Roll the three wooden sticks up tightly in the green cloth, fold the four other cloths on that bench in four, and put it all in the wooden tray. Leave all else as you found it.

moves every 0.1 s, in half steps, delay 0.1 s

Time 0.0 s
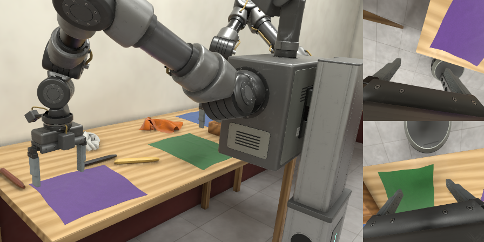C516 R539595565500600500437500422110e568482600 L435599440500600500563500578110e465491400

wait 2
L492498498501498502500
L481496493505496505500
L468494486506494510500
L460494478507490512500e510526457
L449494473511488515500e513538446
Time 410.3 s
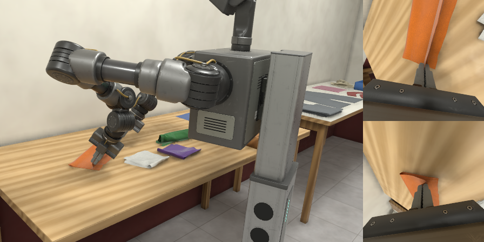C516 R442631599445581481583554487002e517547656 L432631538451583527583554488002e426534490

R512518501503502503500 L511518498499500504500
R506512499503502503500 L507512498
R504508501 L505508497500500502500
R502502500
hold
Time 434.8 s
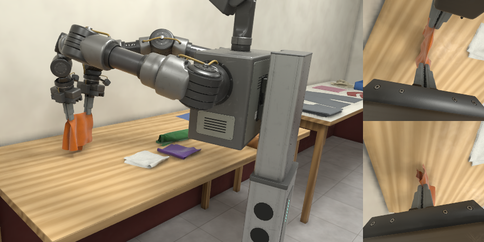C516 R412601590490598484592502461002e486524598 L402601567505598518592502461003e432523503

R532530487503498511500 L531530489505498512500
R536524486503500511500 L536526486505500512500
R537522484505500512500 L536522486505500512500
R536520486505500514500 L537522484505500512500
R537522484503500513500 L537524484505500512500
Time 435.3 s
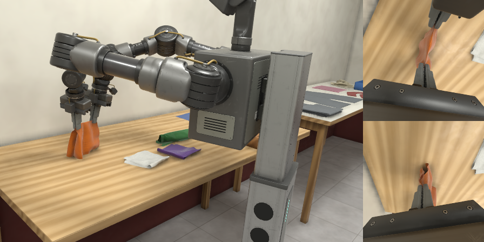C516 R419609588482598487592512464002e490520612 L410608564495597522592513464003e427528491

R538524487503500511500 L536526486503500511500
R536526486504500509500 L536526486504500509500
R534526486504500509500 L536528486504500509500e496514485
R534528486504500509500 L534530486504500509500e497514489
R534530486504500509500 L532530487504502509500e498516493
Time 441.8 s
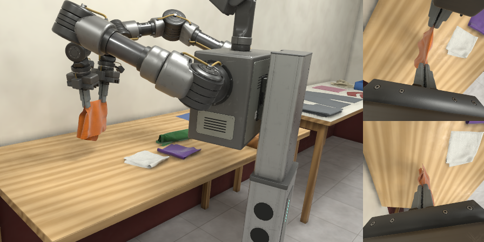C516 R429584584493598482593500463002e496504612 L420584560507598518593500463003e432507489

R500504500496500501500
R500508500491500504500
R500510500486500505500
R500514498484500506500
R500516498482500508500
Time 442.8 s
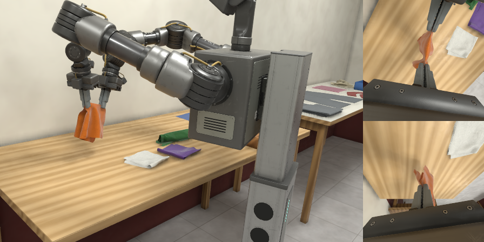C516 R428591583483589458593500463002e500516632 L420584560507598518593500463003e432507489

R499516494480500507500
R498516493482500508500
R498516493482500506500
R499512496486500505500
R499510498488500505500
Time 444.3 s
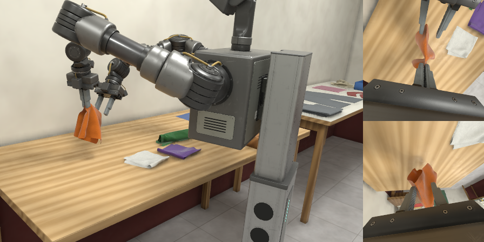C516 R428596581477578442593500463045e504528642 L420584560507598518593500463003e432507489

R500500500
hold
hold
hold
hold
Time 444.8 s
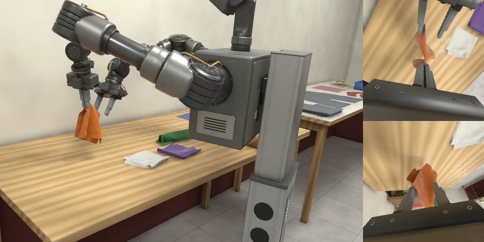C516 R428596581477578442593500463046e504528642 L420584560507598518593500463003e432507489

hold
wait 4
R501498504498500501500 L500496500
R504494509495500503500 L500490500500502500500
R510490519491500504500e521502526 L502480500500504500500
R512486528486500505500 L502472500500506500500
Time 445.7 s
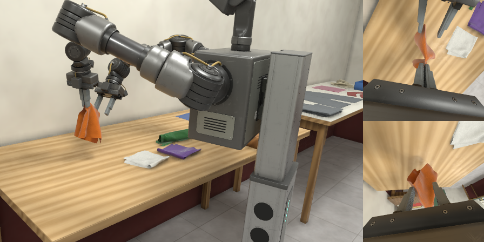C516 R428596581476577441593500463046e505528643 L419583560507598518593500463003e433506489

R516480535482500508500 L502466500500508500500
R520480536477498509497 L504462501500510500500
R523482530475498510500 L508460500500512500500
R526484521473498510500 L511458497500512500500e519462498
R529488509473496510500 L514460495500514500500e519460496
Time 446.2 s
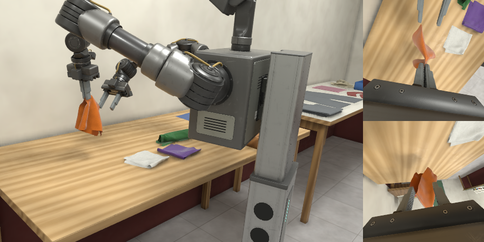C516 R432591589472565429593500464044e514533654 L420575560508598517590500456003e435501490

R531492499473496510500 L516462494500514500500
R530492495473496510500 L518464494500514500500
R530494495473496508500 L520464495500514500500
R530494495471494507500 L520464495500514500500e519468496
R532496494471494509497 L522464495500514500500e525462498
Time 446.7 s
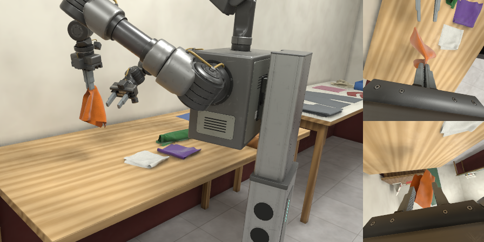C516 R440589590471542414595499467043e526547664 L425564559510598516583501444003e440491488

R532496494473494510500 L522464495500514500500e523464497
R532494495473496510497 L520464495498512500500e521470499
R528494495473496508500 L518466494500512498500
R526496494476496506500 L515470496500512498500
R521496497480496507500 L514474495500510500500
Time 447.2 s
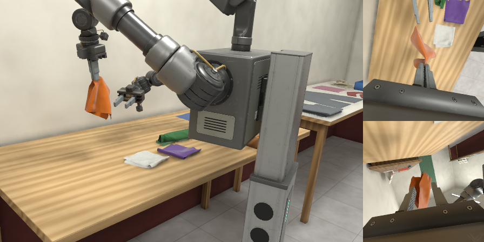C516 R447588588472520406596499471040e533557666 L429556558512598515577500436003e444485488

R517498496484498506500 L511480497500508500500
R513498497489498503500 L509486498
L504490499500504500500
R502498499498500501500
hold
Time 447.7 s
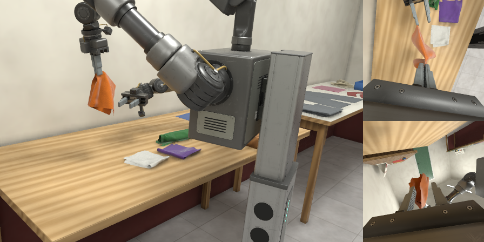C516 R451587588473508404596500473040e536564667 L432552557513598514573500432003e446482487

hold
R500500500 L502500500
hold
hold
hold
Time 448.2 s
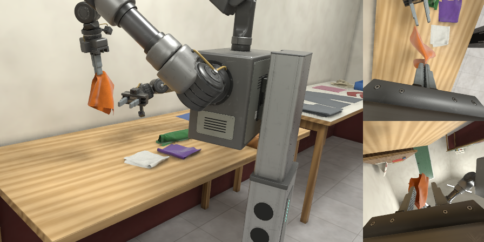C516 R451587588473507404596500473040e537564667 L432552557513598514573500431003e447482487

hold
hold
hold
hold
hold
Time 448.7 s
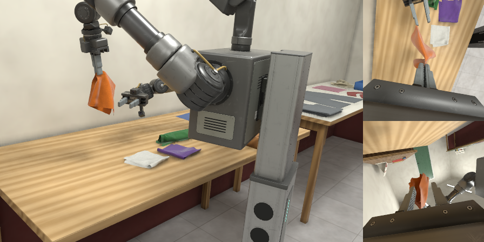C516 R451587588473507404596500473040e537564667 L432552557513598514573500431003e447482487

hold
hold
hold
hold
hold
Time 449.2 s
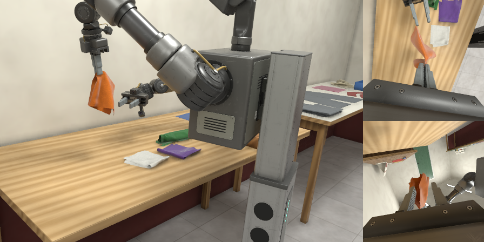C516 R451587588473507404596500473040e537564667 L432552557513598514573500431003e447482487

hold
R499500496
R498502489
R495502480
R491504471500500500497
R489504462
R489506460
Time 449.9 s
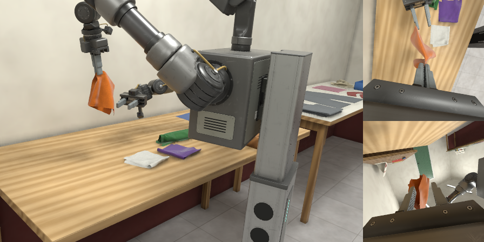C516 R450588583473507404596500473040e535565665 L432552557513598514573500431003e447482487

R489504460e477502486
R489504462
R491502471500500500500
R494504476
R496502485
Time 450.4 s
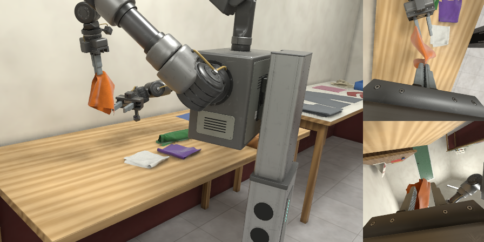C516 R447589574473507404596500473037e529567661 L432552557513598514573500431003e447482487

R498502489
hold
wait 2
R499500498
R497500495500500500497
R495500488
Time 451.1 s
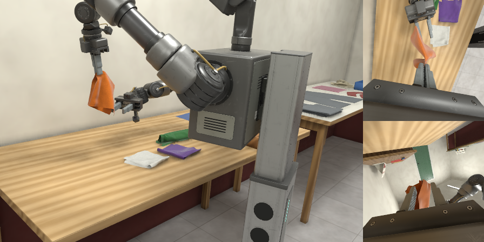C516 R447589572473507404596500473037e528567661 L432552557513598514573500431003e447482487

R491500485
R490500481
R491500479500500500497
R491500477
R491500479
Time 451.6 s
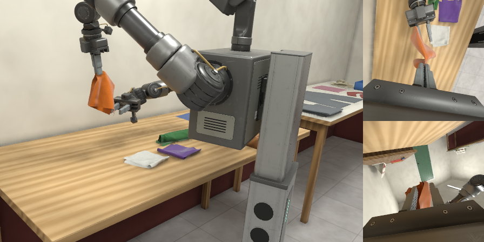C516 R445589568473507404596500473031e525568658 L432552557513598514573500431003e447482487

R492500484
R493500486
R496500491
hold
hold
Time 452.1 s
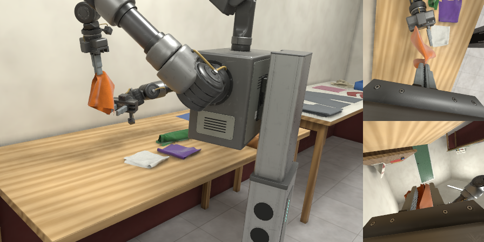C516 R443589564473507404596500473031e523569656 L432552557513598514573500431003e447482487

R500500500500500500489
hold
hold
hold
R500498498500500500490
hold
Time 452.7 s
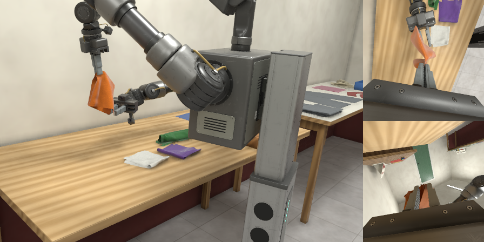C516 R443590564473507404596500473020e523569656 L432552557513598514573500431003e447482487

hold
R500500500500500500495
R500500500500500500495
hold
hold
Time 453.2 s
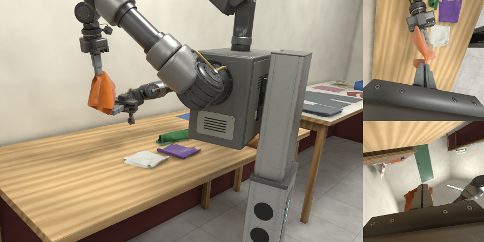C516 R443589564473507404596500473002e522569656 L432552557513598514573500431003e447482487

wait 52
R503496503502500500500
R505492505504500499500 L500502498
R510486511509500498500 L500502498502498499500
R513480514513500497500 L500504498503498497500
R518472519515502496500 L499504498505498495500
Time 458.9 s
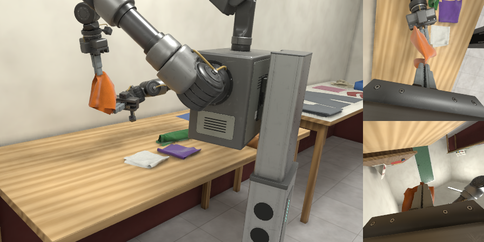C516 R444588566473511404596500473002e523567657 L432552557513598515573500432003e446482487

R520468519518502494500 L499504498505498495500
R521468522520502495500 L500506498505498495500
R521466522520500495500 L500506498505498495500
R521466522518500494500e516438518 L500506498505498497500
R521466524520502495500e512434517 L499504498505498497500
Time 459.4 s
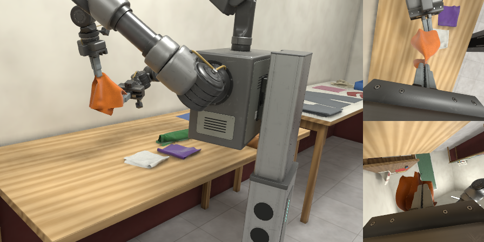C516 R449580571473527408596500472002e527554663 L432553557517597519574500433003e443485483

R521466524520502493500 L499504498505498495500
R521466522520502493500 L500504498505498495500
R516464518520502495500 L500506498505498495500
R510460517522502495500 L500504498505498495500
R505458514522502495500 L499504498505498495500
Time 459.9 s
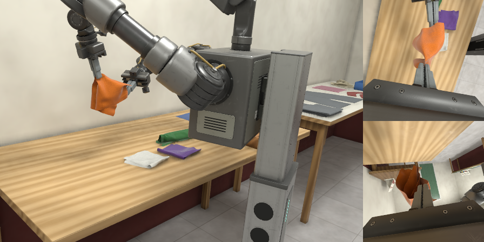C516 R454571577473544415595500470002e530538667 L432555556520595524576501434003e440488479

R500458510524502496500 L499502498505498497500
R492458506524502494500 L499502498505498497500
R488458505524502496500 L500502498505498495500
R487458503524502496500 L500502498505498495500
R487458503524502496500e486424466 L498502500505498495500
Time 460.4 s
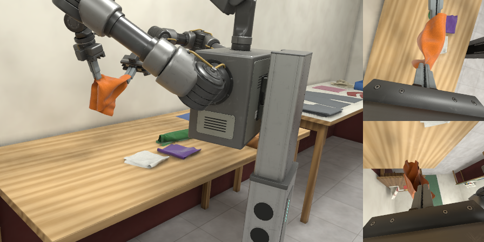C516 R452559579473563427595503468002e527518661 L431556556523593529577501436003e438491475

R487456503524504496500 L498502500505498495500
R486456505524504496500 L500502498
R489458503524504496500 L500500498505498497500
R487458503524502496500 L500502498505498495500
R487456503524502496500 L499502498505498495500
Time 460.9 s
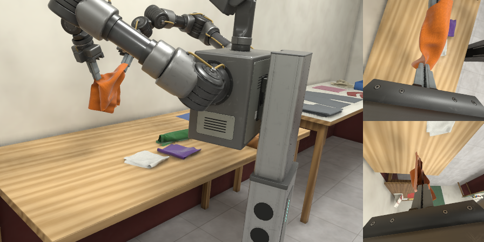C516 R449548580474578443594506466002e524500651 L431556556526591533578501437003e436494472

R486456505524504496500 L499502498505498495500
R486458505523504497500 L499500498505498495500
R486458505523504497500 L500500498505498495500
R489460503522502495500
R489462503520502495500 L500502498503498497500
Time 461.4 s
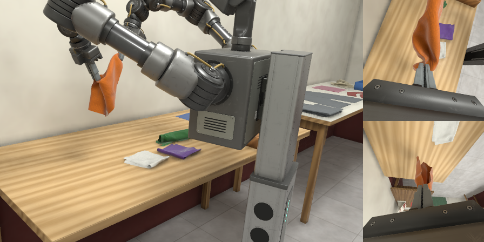C516 R446539581475587458593510465002e522488639 L431556555529588537579500439003e435497469

R491470502517502496500 L500502500503498497500
R493476502515502499500 L500502500505500497500
R495484503511502498500 L500500500
R497488503506502499500
hold
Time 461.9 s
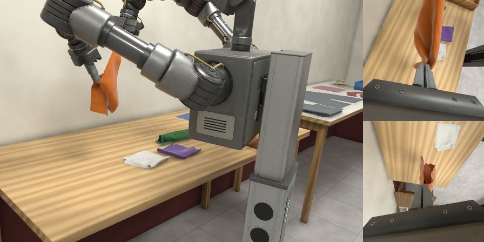C516 R444532582477593470593511465002e520478625 L431557555530587540579500439003e434499467

hold
hold
hold
hold
hold
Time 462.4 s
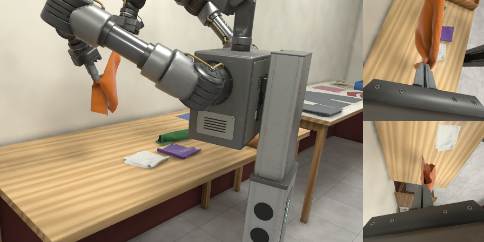C516 R444532582477593471593512465002e520477624 L431557555530587540579500439003e434499467

hold
R500500500
hold
hold
hold
L501500502502498499500
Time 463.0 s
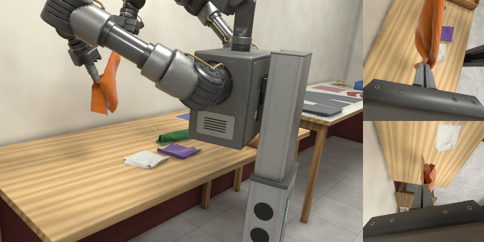C516 R444532582477593471593512465002e520477624 L431557555530587540579500439003e434499467

L503502505505498495500
L504506507510500492500
L506510510515500489500
L509512515520498486500
L510514517523498483500
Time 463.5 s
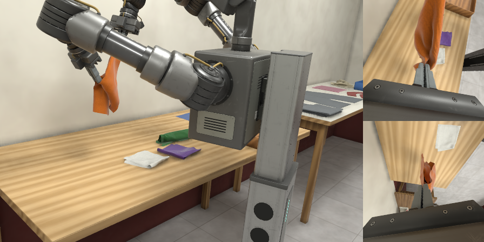C516 R444532582477593470593512465002e520477624 L432558557535581547580500440003e432503464

L510514519523498481500
L510514519523498481500
L509514521523498483500e487554476
L510514519525498483500
L510514517522498485500
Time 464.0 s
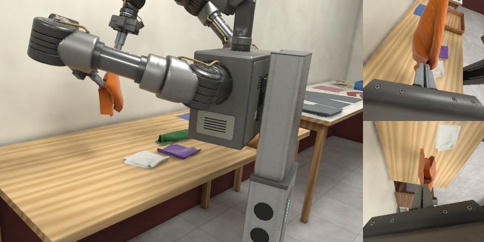C516 R444532582477593471593512465002e520477624 L434562562545564562581500441003e428517458

L509512515520498484500
L507510514517498488500
L505508512515500489500
L504506507510500494500
L503504505505500497540
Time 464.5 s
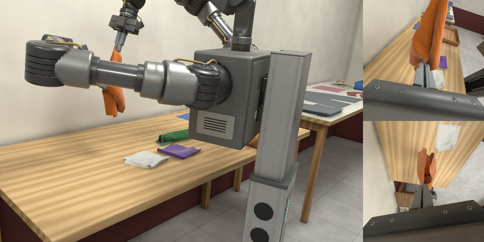C516 R444532582477593471593512465002e520477624 L436565565551549571581500442003e426530454

L503502503502500499540
L502500500500500498540
L500500500500500500531
hold
hold
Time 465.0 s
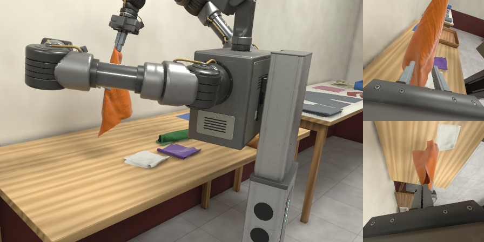C516 R444532582477593471593512465002e520477624 L436565566551547572582500442046e426532453

hold
hold
L500500498
L499500494502500499500
L495500486505500497500
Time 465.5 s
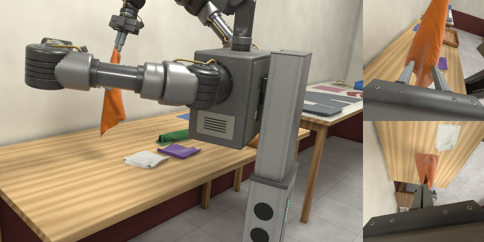C516 R444532582477593470593512465002e520477624 L436565565551547572582500442046e426532453

L488500474508500494500
L480500462513498491500
L477502451515498487500
L474502444517498488500
L473508444519498488500
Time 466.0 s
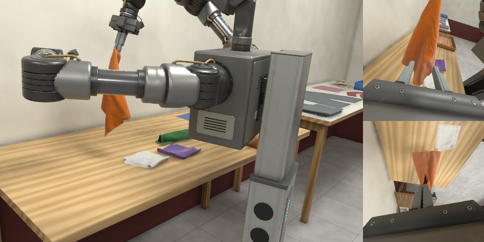C516 R444532582477593470593512465002e520477624 L432565557553536577582500443046e427537445

L474516446520500486500
L478532454517500488500
L481544460515500489500
L485552468513500491500
L488554472510500492500
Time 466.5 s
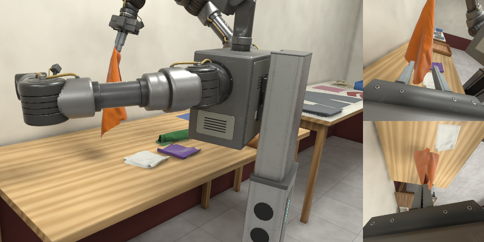C516 R444532582477593471593512465002e520477624 L426572545555519581582500443046e431548434

L492552475510500492500e509530490
L491548477510500494500
L492540482508500494500
L493532486505500495500
L496522491503500497500
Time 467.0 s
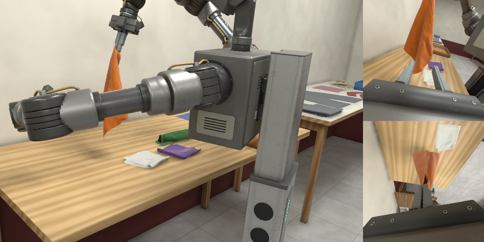C516 R444532582477593471593512465002e520477624 L424585539556508582582500443046e433558432

L498512493502500499500
hold
hold
L500500500
hold
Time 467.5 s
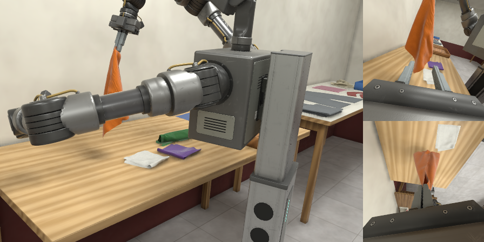C516 R444532582477593471593512465002e520477624 L423587538556507582582500443046e434559432

hold
hold
hold
hold
hold
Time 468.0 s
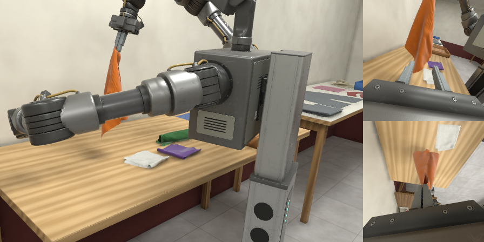C516 R444532582477593471593512465002e520477624 L423587538556507582582500443046e434559432

hold
hold
hold
hold
hold
